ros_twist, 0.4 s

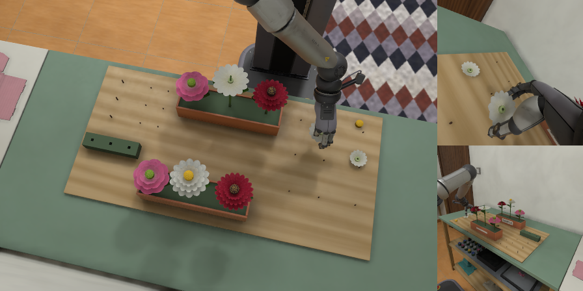R 464 118 876, 1 0 -100, 98 20 1, 64, tips 12 -1 105, 20 75 105, 5 76 105, -9 35 51. Base. Camera 886 -65 1859, -31 -8 -95, -21 98 -1

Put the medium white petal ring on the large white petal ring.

twist: {linear: {x: -0.006, y: -0.096, z: 0.207}, angular: {x: 0.00, y: 0.00, z: 0.48}}
gripper: {position: 0.048}
thumb: {thumb_x: 0.000, thumb_y: 0.004, thumb_z: 0.002}
index: {index_x: 0.000, index_y: 0.000, index_z: 0.000}
middle: {middle_x: 0.000, middle_y: -0.004, middle_z: 0.000}
ring: {ring_x: 0.000, ring_y: 0.000, ring_z: 0.000}
cmd_vel: {linear: {x: 0.000, y: 0.000}, angular: {z: 0.000}}
